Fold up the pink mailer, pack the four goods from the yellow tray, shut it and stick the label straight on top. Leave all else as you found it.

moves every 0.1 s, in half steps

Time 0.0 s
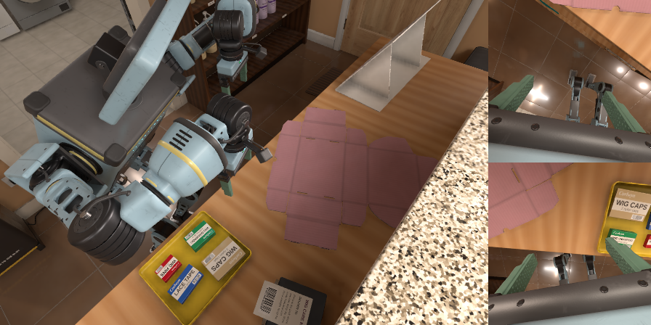C554 R484660357500600500461500408110e431618302 L482655434500600501461500408110e488623507

hold
R500502500 L500498500
Re500498500 L500494500e513516492
Re500494498 L500486500e518522485
Re498490498 L500482500e516516486
Re498486498 L498476500e514508486
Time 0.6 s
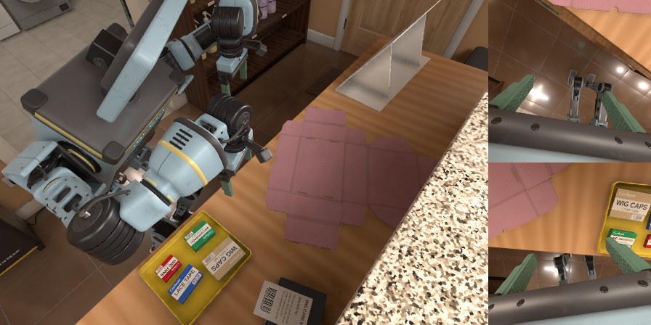C554 R484660357500600499461499408110e431617302 L482653435500600500461500408110e491626505

R500502500e498484498 L498470500e514500486
Re500482498 L500466500e510496487
Re500482498 L502466500e507488489
Re498480498 L500462500500500500500e501474494
Re498480498 L500460500e498466498
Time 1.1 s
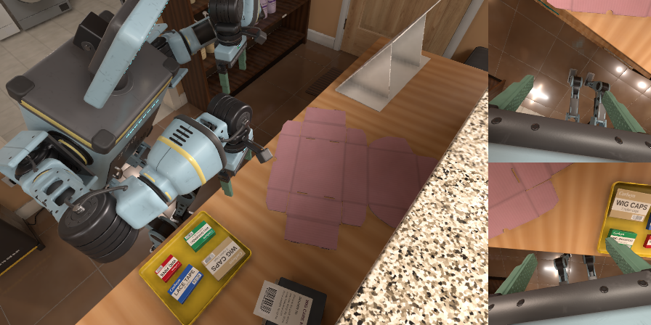C554 R484660357500600500461500408110e431612302 L482643435500600500461500408110e493623501

Re500480498 L500458500e496462499
Re498476500 L500458500e496458503
Re498476500 L500460500e494456503
Re500478500 L500464500e494460503
Re498480500 L500466500e494464503
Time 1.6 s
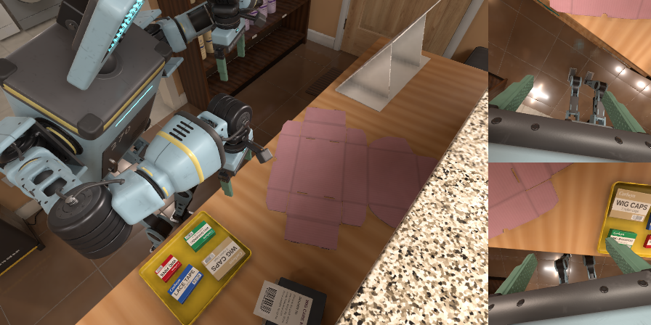C554 R484660357500600500461500408110e431605302 L482631435500600500461500408110e492612501

R502500498e498482502 L500470500e496470501
R500500498e500486502 L500476500e498476500
Re500486502 L502478500e498480500
R500498500 L500486500e498486500
L500496500e498492500
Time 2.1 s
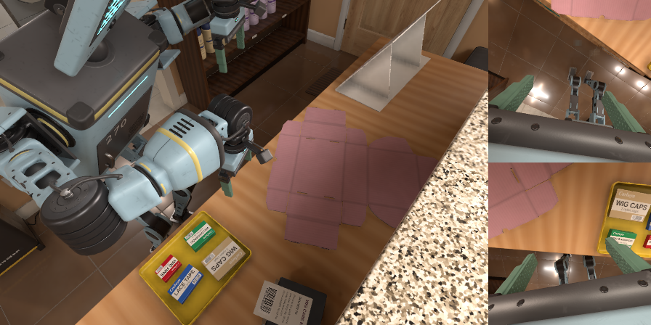C554 R484660357500600500461500408110e430602302 L482625435500600501461500408110e491606502

Le500496498
hold
hold
hold
hold
B501503498
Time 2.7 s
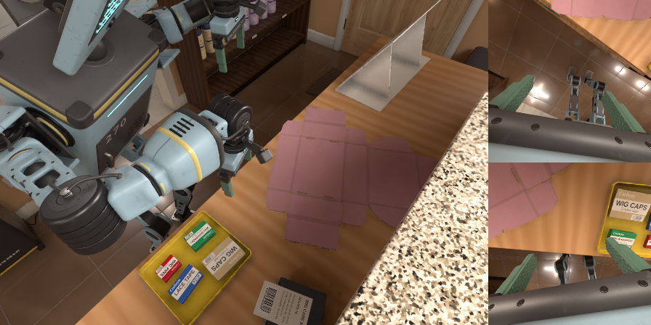C554 R484660357500600500461500408110e430601302 L482625434500600501461501408110e491605501

B502507496
B502511494
B503515493
B504519491
B505522489
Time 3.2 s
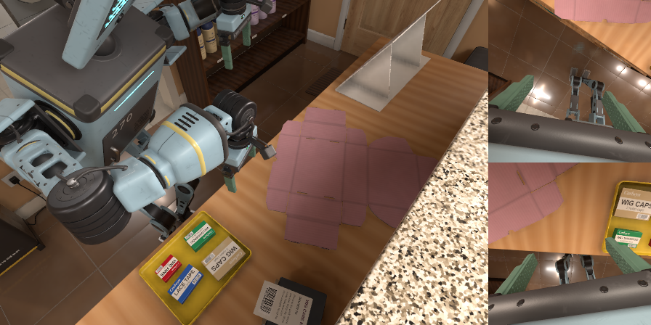C554 R487660361500600500458500409110e431601306 L487625438500600501459501409110e497605504

B505525487
B506527485
B507530484
B507532483
B508534482
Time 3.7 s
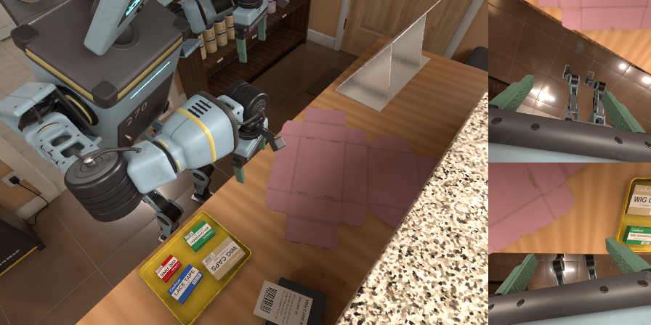C554 R493660367500600500453500412110e434601316 L499625444500600501453501412110e511605510

B508535482
B509537481
B509538480
B509538480
B508538480
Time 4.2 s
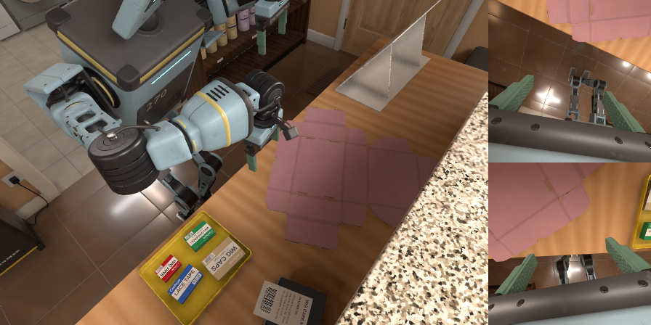C554 R502660375500600500447500415110e439601328 L513625452500600501447501415110e531605516

B508537480
B508536481
R500500500 B508535482
B508534482
B508533483
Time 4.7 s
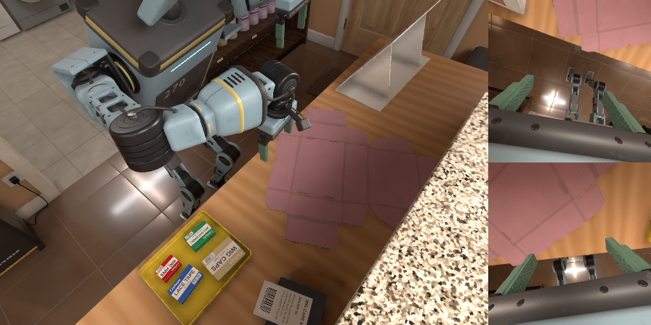C554 R510660382500600500441500419110e445601340 L526625457500600501441500419110e549605521

B507531484
B506527486
B505524487
B505521489
B504518491
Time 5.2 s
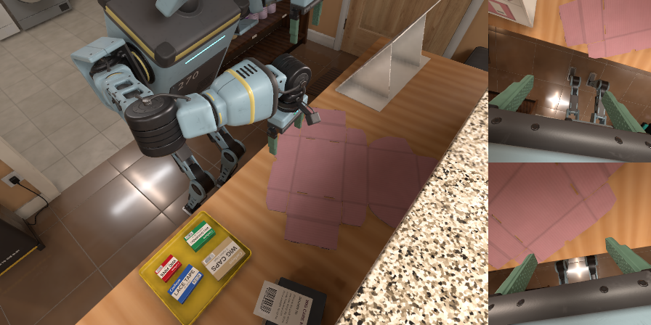C554 R518660387500600500437500423110e450601348 L538625462500600500437500422110e564605523

B503514493
B502511494
B501507496
hold
hold
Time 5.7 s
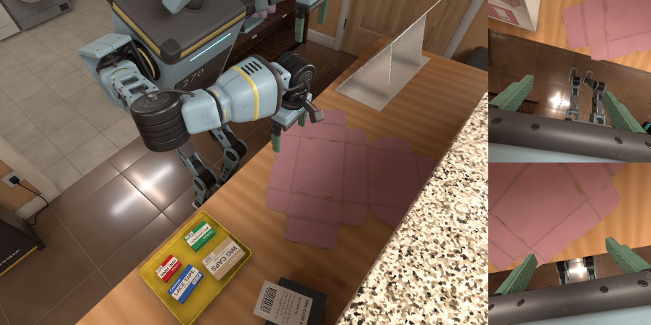C554 R519660389500600500436500424110e452601351 L541625463500600500436500423110e569605524

hold
E494501
E473504
E442508
E416511
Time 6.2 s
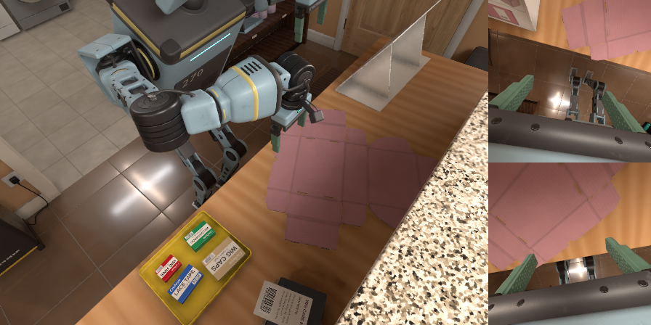C554 R519660389500600500436500424110e452601351 L541625463500600500436500423110e569605524

E406512
E419511
E448507
hold
hold
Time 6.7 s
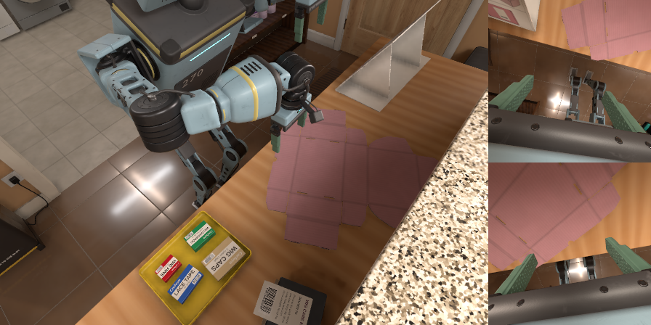C554 R519660388500600500436500424110e452601351 L541625463500600500436500423110e569605524

hold
hold
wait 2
R495520481500492500488 L506532472500494500492e499494494
R488542463500482500477 L513564444500488500483e499486489
R485552453500480500500 L517576432500484500500e499484479
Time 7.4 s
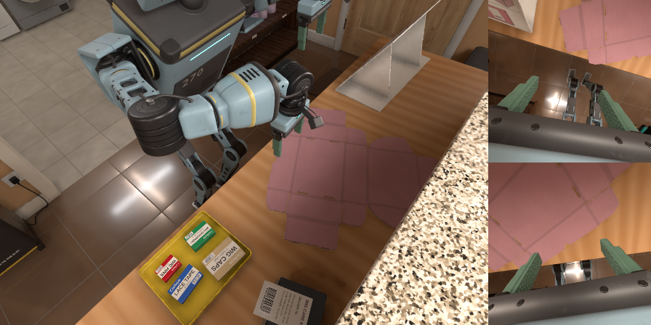C554 R518664385500600500441500420088e450604349 L542632457500600501439501421093e569604523

R487548455500480500487 L517572432500484500491e504502468
R487546457500480500500 L517572435498486499500e507520458
R487548457500480500488 L517576435497484500492e507528455
R489548456500480500500 L517576432497484500500e505528451
R487548455500480500489 L517574432498486499492
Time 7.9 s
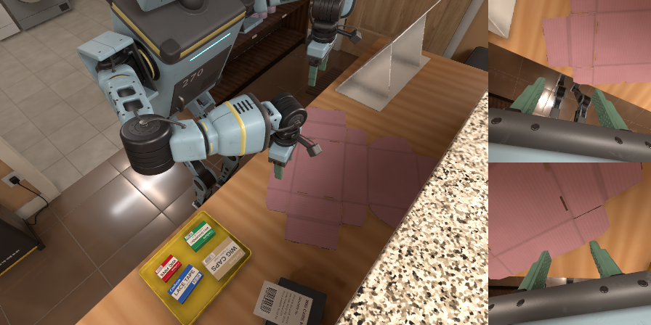C554 R515677373500600500457500410063e444611344 L547652439500600500451500413076e570608511

R486548456500480500500 L516576434500486500500
R487548455500480500488 L516576434500484500491
R487548457500480500500 L516574434498484499500
R488544460498482499500 L516574434497484500491
R492526474498488499500 L516574434497484500500
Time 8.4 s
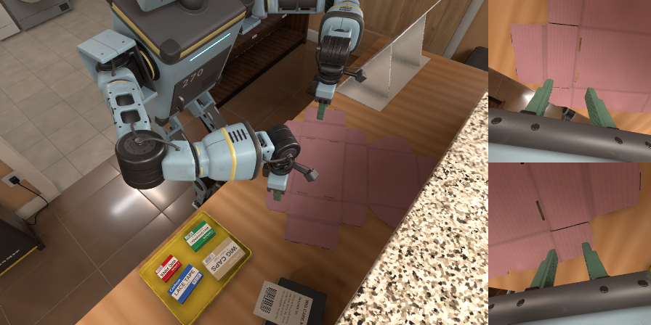C554 R512689362500600501473501404040e438619341 L551671423500600501463501407052e569618496

L517574435498484499492
L516574434498486499500
L515570438498486499500
L509544462
L503514487
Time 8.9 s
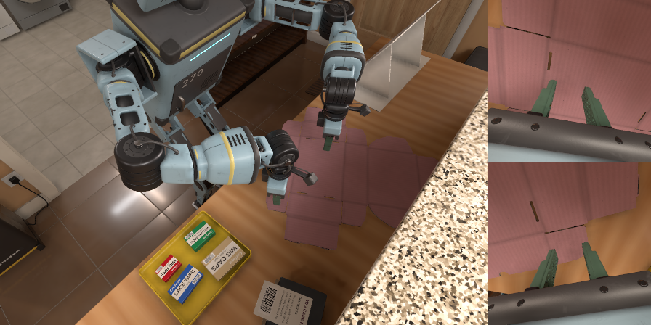C554 R511691360500600500477500403040e438620341 L555691406500600501476501403042e564628481

hold
hold
R502512501 L503510500499498502500
R503526502 L504522501
R503532502 L504528501e500508500
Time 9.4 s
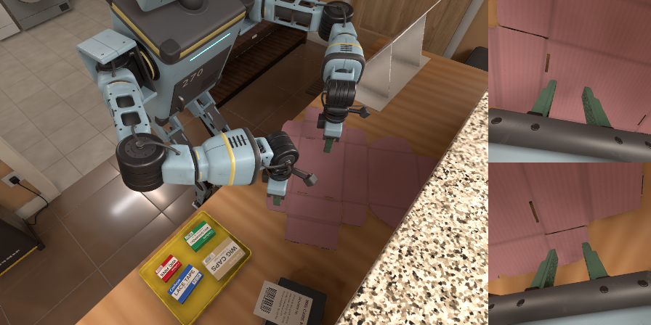C554 R511693360500600500477500403040e438621341 L556692406500600500477500403042e564629482

R502530501e508508503 L503528500e498506496
R500526500 L500526500
R500522500 L497524500
R499516502 L499516502
R498516503502502501500 L501506498
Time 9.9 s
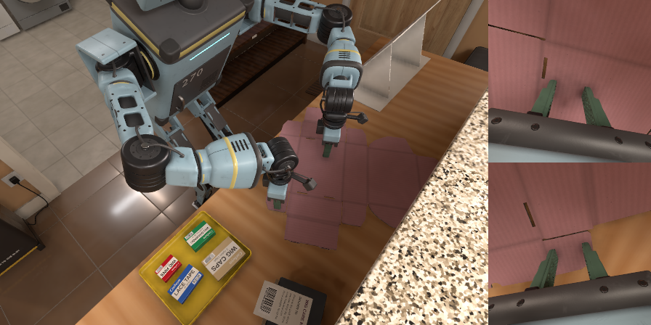C554 R512698360501600500477500403040e439623342 L556699406500600499477499403042e563631481

R487516513502508501500 L503506500502508501500
R476516527500518503500 L504506498502518501500
R466516542500524503500 L507506498500524500500
R462516549502526501500 L508506496497526500500
R463516552500526503500 L506506495497528500500
